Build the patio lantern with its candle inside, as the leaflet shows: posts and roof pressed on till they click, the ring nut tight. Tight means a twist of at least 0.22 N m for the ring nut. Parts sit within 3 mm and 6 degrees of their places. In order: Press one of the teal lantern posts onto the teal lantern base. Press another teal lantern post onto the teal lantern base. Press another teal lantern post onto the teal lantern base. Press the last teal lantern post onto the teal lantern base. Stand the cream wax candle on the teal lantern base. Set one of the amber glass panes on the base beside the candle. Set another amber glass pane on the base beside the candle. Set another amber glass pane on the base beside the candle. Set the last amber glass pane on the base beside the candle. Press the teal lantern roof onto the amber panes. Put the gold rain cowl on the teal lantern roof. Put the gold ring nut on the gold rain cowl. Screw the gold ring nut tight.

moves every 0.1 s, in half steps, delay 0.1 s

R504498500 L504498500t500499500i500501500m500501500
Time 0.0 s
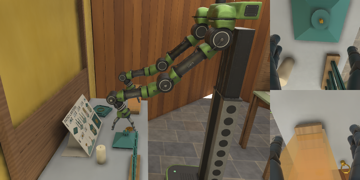C522 R497687639500600500400500509126t500425646i512574647m488574647e561600633 L487687529500600500600500491126t500575645i512426647m488426647e551601523

R498496499500502504500 L502498496499496502500t500491500i500509500m500509500
R488494501502508510500 L498500490496490507500t500488500i500512500m500512500
R479492505504514520500 L496502482494480513500t500489500i500511500m500511500
R473490509504518527500 L495502475492472516500t500489500i500511500m500511500
R472488515506524532500 L494502468490464520500t500489500i500511500m500511500
R475484519506528537500 L493500465488460523500t500489500i500511500m500511500
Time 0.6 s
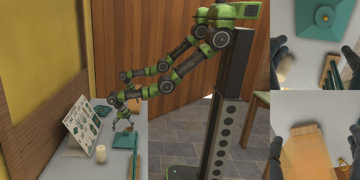C522 R493686640490599502402490516126t500425646i512574647m488574647e566605633 L486687527494600496600506501100t500559646i512442647m488442647e555604522

R481478524505532538500 L495498462487456525500t500489500i500511500m500511500
R490470529504532540500 L496494460487456525500t500489500i500511500m500511500
R500458531503534539500 L498488459487456525500t500489500i500511500m500511500
R512448530501534538500 L503484459487456525500t500489500i500511500m500511500
R519438530499536538500 L508478457487454525500t500489500i500512500m500512500
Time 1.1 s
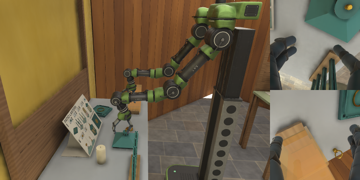C522 R490680645467594510413465535126t500425646i512574647m488574647e581615634 L484687519481597484593523529066t500542646i512459647m488459647e565612519

R526432529499538538500 L513474457487454525500t500499500i500501500m500501500
R530428524497538537500 L514470458487454525500t500488497i500509498m500509498
R532424521495538536500 L517466457487454525500t500495500i500505500m500505500
R535422520494538535500 L520464456487454525500t500495500i500505500m500505500
R535422520494538535500 L520460456487454525500t500490498i500508499m500508499
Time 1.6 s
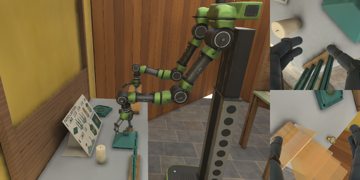C522 R494667651448583520436447556126t500425646i512574647m488574647e598623633 L486681510472591469575541552043t500530645i512470646m488470646e576618517

R537420521494538535500 L522458455487454525500t500477493i500517496m500517496
R538420523492538534500 L524456456490454524500t500502500i500499500m500499500
R538418526491538536500 L526454457490454524500
R538418528491538536500 L529452456490454524500i500491502m500491502
R539418529491536536500 L529452456489454526500
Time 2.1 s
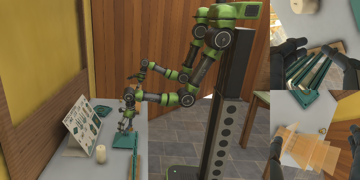C522 R500651655437571531466439571126t500425646i512574647m488574647e612626631 L490673501470583454548555568037t500527644i512473646m488473646e586622517

R538418530491536536500 L530452454489454526500t500502501
R539418533489536535500 L531452455489454526500
R538418535489538535500 L531450455489454526500
R538418535489538535500 L533450456490454524500
R538416535489538535500 L535450457490454524500
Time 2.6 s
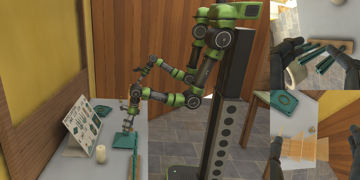C522 R508635662431558543500440580126t500425646i512574647m488574647e623627629 L495663492473575439514566574042t500530646i512471646m488471646e594625516

R539416538487538534500 L538450456489454526500
R539416538487536534500 L539450454491454527500
R539416538487536534500 L540450455491454527500
R540416540487536534500 L540448455491456527500
R533430532490530529500 L534458463491464522500
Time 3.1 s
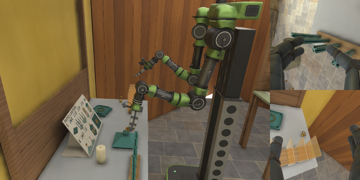C522 R515618670432547556533451581126t500425646i512574647m488574647e629627626 L503654483482567428480569569042t500530646i512471646m488471646e600626516

L522472478
R511478510497510510500 L513486488496488507500
hold
L503498499
hold
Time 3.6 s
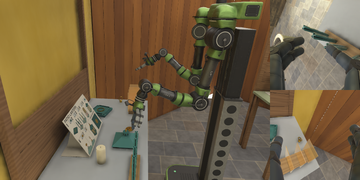C522 R518611673434542562547458578126t500425646i512574647m488574647e631627626 L506649479487563424466569563042t500530646i512471646m488471646e602626516

hold
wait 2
R505498498 L504498500
hold
R504498500
hold
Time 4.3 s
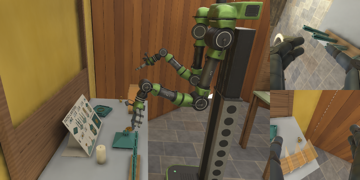C522 R518611673434541562547458578126t500425646i512574647m488574647e631627626 L506649479487563424465569563042t500530646i512471646m488471646e603626516

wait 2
R509482509496508507500 L513482487498488508500
R515464519495516515500 L525468472496474516500
R520456523493520519500 L538454461493462523500
R519458521494518517500 L545450455491458527500
R515472514 L547450454490456529500
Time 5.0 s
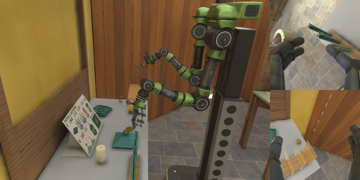C522 R520606676436539566555464575126t500425646i512574647m488574647e632627625 L510644475492561421452567557042t500530646i512471646m488471646e605627516

L550450454492456530500
L550450454492456530500
L550450454492456530500
L552450454490456529500
R503498499 L552448454490456529500
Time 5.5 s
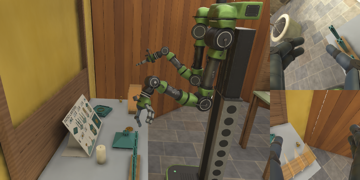C522 R521604677437538568559466574126t500425646i512574647m488574647e631627625 L520635465505556417426557535042t500530646i512471646m488471646e609627516

L555450454490456529500
L555450454492456530500
L555450454491456531500
L555450454489456530500
L555452454489456530500
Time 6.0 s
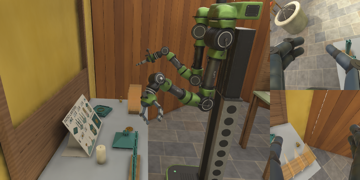C522 R521603677437538568559466574126t500425646i512574647m488574647e631627625 L530625456518554418409541507042t500530646i512471646m488471646e611627516

L555452454489458530500
L555452454491458531500
L556452454491458531500
L556450454491458531500
L556452454489458530500
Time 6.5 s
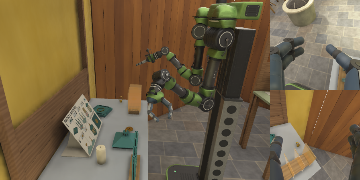C522 R521603677437538568559466574126t500425646i512574647m488574647e631627625 L540616447530555422405521478042t500530646i512471646m488471646e610627515

L556452456489458530500
L556452456489458530500
L556452456491458531500
L556452456491458531500
L558452455491458531500
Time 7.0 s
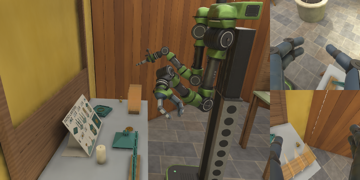C522 R521603677437538568559466574126t500425646i512574647m488574647e631627625 L551607438540558429413499451042t500530646i512471646m488471646e607627513

L558452455488458532500
L557452457488458532500
L554456460489460530500
L547460463491464527500
L539466471491470522500
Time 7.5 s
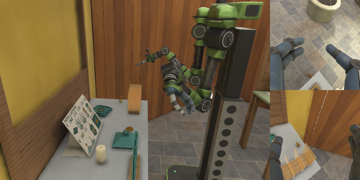C522 R521603677437538568559466574126t500425646i512574647m488574647e631627625 L562598430546563437432479430042t500530646i512471646m488471646e602626508

L528476480
L516488490496490507500
hold
L504498500
hold
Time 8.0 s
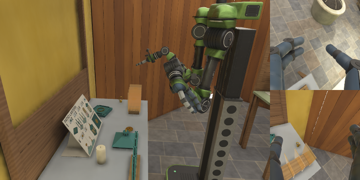C522 R521603677437538568559466574126t500425646i512574647m488574647e631627625 L566595427547565440442471424042t500530646i512471646m488471646e600625506

hold
B501497498
B503490493
B507479486
B511468479
B514458473
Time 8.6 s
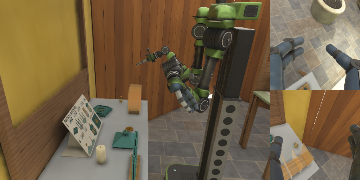C522 R523603685439537570561466572126t500425646i512574647m488574647e631627634 L561595433545565439440472425042t500530646i512471646m488471646e596625517

B516449467
B518442463
R504500502499500502500 B519439460
B519437458
B518437458
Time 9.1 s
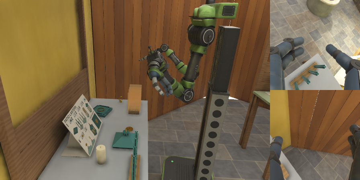C522 R533604732449538577570467563126t500425646i512574647m488574647e635627666 L537594478537564433431471434042t500530646i512471646m488471646e583625555

B518439460
R504498500 B517443463
B516449466
L502500496 B513458472
B511468478
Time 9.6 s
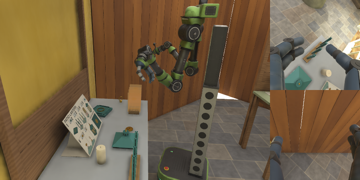C522 R552604777460538583578467553126t500425646i512574647m488574647e643627696 L520594525527564428422471444042t500530646i512471646m488471646e577625593

B507478485
B504489493
hold
hold
hold
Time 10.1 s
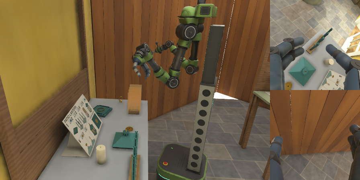C522 R558603788463537585580467550126t500425646i512574647m488574647e645627702 L517594537525564428420471447042t500530646i512471646m488471646e576625600

hold
hold
hold
hold
hold
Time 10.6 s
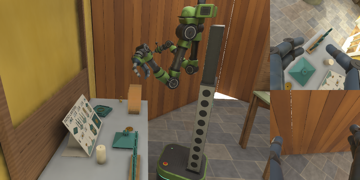C522 R558604788463537585580467550126t500425646i512574647m488574647e645627702 L517594537525564428420471447042t500530646i512471646m488471646e576625600

hold
hold
hold
hold
hold
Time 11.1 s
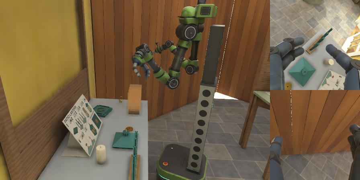C522 R558603787463537585580467550126t500425646i512574647m488574647e645627702 L517595536525564428420471447042t500530646i512471646m488471646e576625600

R504506502e500506500 L504504502e500506500
R503518499e500520500 L503518499e500520500
R503538499e500536500 L503538499e502536501
R503554499e504548497 L503556499e506550501
R503566499e505554494 L503566499e510556503
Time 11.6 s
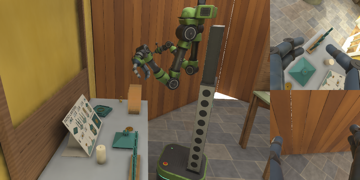C522 R558607787463537585580467550126t500425646i512574647m488574647e645631702 L517598537525564428420471447042t500530646i512471646m488471646e576630601

R503564499e504556496 L503564499e508558502
R503558499e501556498 L503558499e502558501
R503554499e499558502 L504554500e498556499
R502550501e496558504 L503550499e494556499
R502538501e492554507 L502538501e488550496
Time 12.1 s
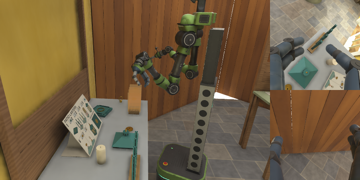C522 R558619787463537585580467550126t500425646i512574647m488574647e646643701 L517610536525564428420471447042t500530646i512471646m488471646e577641601

L502522501
hold
hold
R504502500
hold
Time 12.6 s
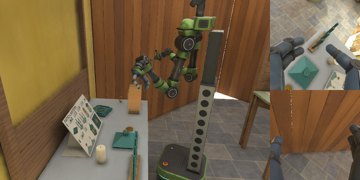C522 R558623788463537585580467550126t500425646i512574647m488574647e645647702 L517614537525564428420471447042t500530646i512471646m488471646e576645600

hold
hold
L499518488499506497500
L497540474499514493500
L493566456497524487500
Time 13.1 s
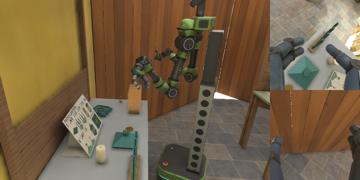C522 R558623788463537585580467550126t500425646i512574647m488574647e645647702 L516616535524564427418472449042t500530646i512471646m488471646e578645601

L490586444497532483500
L488604436496538480500
L486616430496542480500
L485624428496544480500
L484626425495544479500
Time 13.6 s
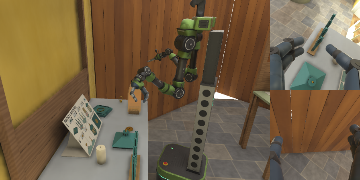C522 R558623788463537585580467550126t500425646i512574647m488574647e645647702 L513636523514560421406483471042t500530646i512471646m488471646e591647603

L485626423495544479500
L488624422495542479500
L491614424494538481500
L494602428494532486500
L496580437495524488500
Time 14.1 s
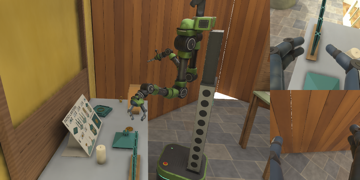C522 R558623788463537585580467550126t500425646i512574647m488574647e645647702 L509659508500556417400497498042t500530646i512471646m488471646e595647605

L499560448496516494500
L501536467497510496500
L503518481
hold
hold
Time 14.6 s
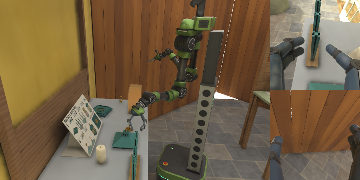C522 R558623787463537585580467550126t500425646i512574647m488574647e645647702 L509667501496554416400500505042t500530646i512471646m488471646e593647604

hold
hold
L500512487t500495500i500505500m500505500
L497524474
L496536462t500495500
L498540459t500495500i500505500m500505500
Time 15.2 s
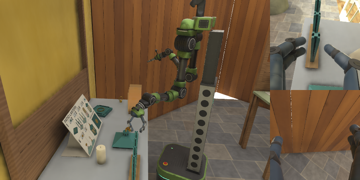C522 R558623788463537585580467550126t500425646i512574647m488574647e645647702 L508670498496554416400500505033t500526646i512475646m488475646e592647602

L500534464500502500500t500495500i500505500m500505500
L500524473t500495500
L501512485t500495500i500505500m500505500
Lt500495500i500504500m500504500
L504500497t500495500i500505500m500505500
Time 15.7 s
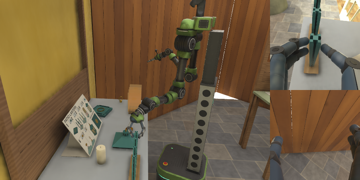C522 R558623787463537585580467550126t500425646i512574647m488574647e645647702 L508675493495554416400500506019t500518646i512482646m488482646e589647599

Lt500495500i500505500m500505500
Lt500499500i500505500m500505500
Lt500492497i500505498m500505498
Lt500478489i500515493m500515493
L502498501t500467480i500524488m500524488
L502492501t500466478i500527486m500527486
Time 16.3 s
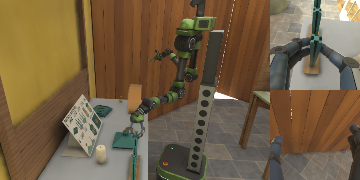C522 R558623787463537585580467550126t500425646i512574647m488574647e645647702 L508675493495554416400500506012t500514644i512485646m488485646e589647599

L502482501
L502468501t500468480m500528486
L502456501
L502448501
L503448499
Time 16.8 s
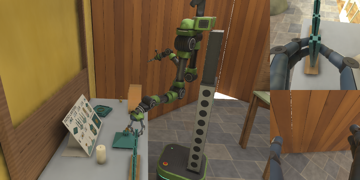C522 R558623787463537585580467550126t500425646i512574647m488574647e645647702 L508670493495554416400500506011t500513644i512485646m488485646e589647599

L503462499
hold
hold
hold
L504496502
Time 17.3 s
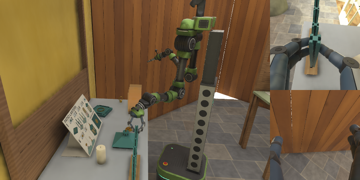C522 R558623787463537585580467550126t500425646i512574647m488574647e645647702 L508665493495554416400500506011t500513644i512485646m488485646e589647599

hold
L502494501
L497476505500506500500
L491456513500512500500
L477446529498524499500
L461448547499534497500
L438464570499542497500t500469481i500528485m500528485
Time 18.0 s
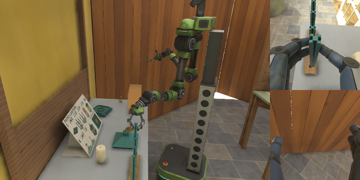C522 R558623787463537585580467550126t500425646i512574647m488574647e645647702 L505660495489554417401501514011t500513644i512485646m488485646e589647599

L422480588499548497500
L411498601498550499500
L410506609500550500500
L409510615499550502500
L411510619499550502500
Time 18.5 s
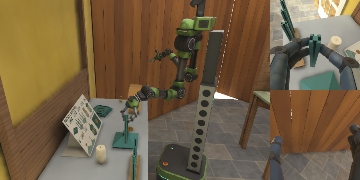C522 R558623787463537585580467550126t500425646i512574647m488574647e645647702 L489657513464554424410502544011t500513644i512485646m488485646e590647601

L415508621500550500500
L418504622502550501500
L421498626502550501500
L426492629502550501500
L430486630500548500500
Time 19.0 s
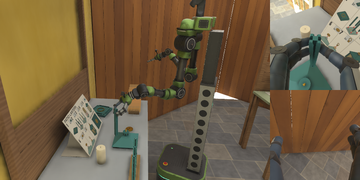C522 R558623787463537585580467550126t500425646i512574647m488574647e645647702 L472658537441554439429502571011t500513644i512485646m488485646e589647602

L435482630500548500500
L438478632500548500500
L440474633503548499500
L442472634503546499500
L442472634503546499500
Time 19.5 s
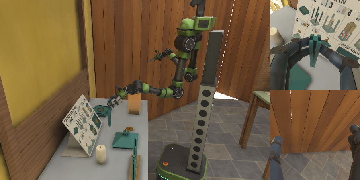C522 R558623788463537585580467550126t500425646i512574647m488574647e645647702 L458655564425554461455502589011t500513644i512485646m488485646e584646601

L442472634500544500500
L442474634500542500500
L438476632500540500500
L435480633503538499500t500469482
L430484630503536499500
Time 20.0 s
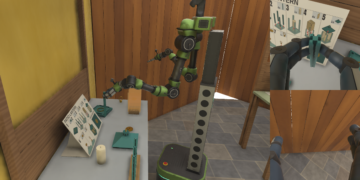C522 R558623788463537585580467550126t500425646i512574647m488574647e645647702 L446650590418555483482503598011t500513644i512485646m488485646e574645601

L425490628502534501500
L418498624500534500500
L413504620499532502500
L407512614500530500500
L404520611502528501500
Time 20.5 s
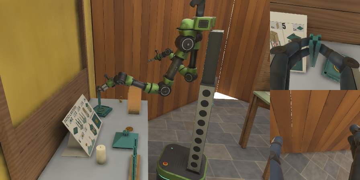C522 R558623788463537585580467550126t500425646i512574647m488574647e645647702 L430650616416555502504502600011t500513644i512485646m488485646e557639603

L402530605502528501500
L408542599501528503500
L420556583499526502500
L436568564500524500500
L460570540500518500500
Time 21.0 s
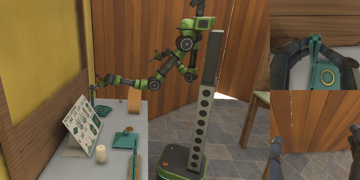C522 R558623788463537585580467550126t500425646i512574647m488574647e645647702 L411658636418554518523502597011t500513644i512485646m488485646e538628607

L480564521500512500500
L495544506
Lt500470483i500529485m500529485
L503506499
hold
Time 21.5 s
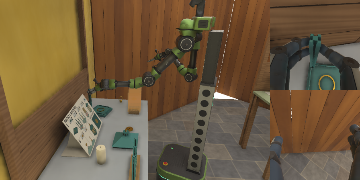C522 R558623787463537585580467550126t500425646i512574647m488574647e645647702 L407668640419554524529502596011t500513644i512485646m488485646e533623607

hold
hold
L504504502
L504510502500502500500
L505514503
L504516502
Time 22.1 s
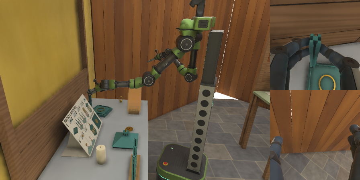C522 R558623788463537585580467550126t500425646i512574647m488574647e645647702 L407670640420554524530502595011t500513644i512485646m488485646e532623607

L504518500
L503520499
L503524499
L503526499
L504524500
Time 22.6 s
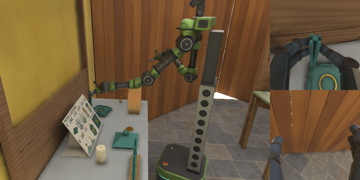C522 R558623788463537585580467550126t500425646i512574647m488574647e645647702 L407674640420554524530502595011t500513644i512485646m488485646e531621607

L504524500
L506524501
Li500529484
L504522500t500468479i500527486m500527486
L504522500499500497500
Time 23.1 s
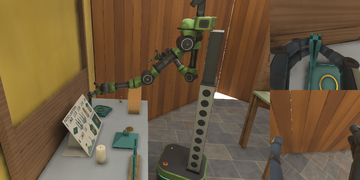C522 R558623788463537585580467550126t500425646i512574647m488574647e645647702 L407675640419553524530503595011t500513644i512485646m488485646e529620607

hold
hold
L505512498t500475487i500521491m500521491
L505506498t500491497i500508498m500508498
L504500497t500501500i500499500m500499500
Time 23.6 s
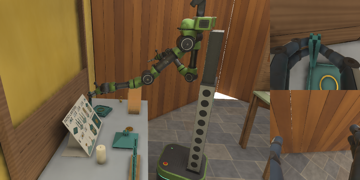C522 R558623788463537585580467550126t500425646i512574647m488574647e645647702 L407675640419553524530503595012t500513644i512484646m488485646e530621607

L505494498t500502500i500498500m500498500
L516480495t500503500i500497500m500497500
L532458489500498500500t500503500i500496500m500496500
L553434480502492501500t500513501i500489500m500489500
L572420467502484501500t500514501
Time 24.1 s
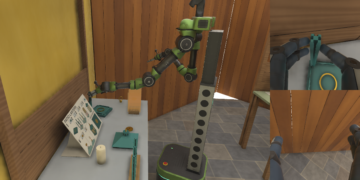C522 R557623788463537585580467550126t500425646i512574647m488574647e645647702 L410671639419554523529502596024t500520644i512479647m488479646e536627607

L585422446502474501500t500510501
L592432423501464503500
L595450404501458503500
L593464390501456503500
L591476382502456501500
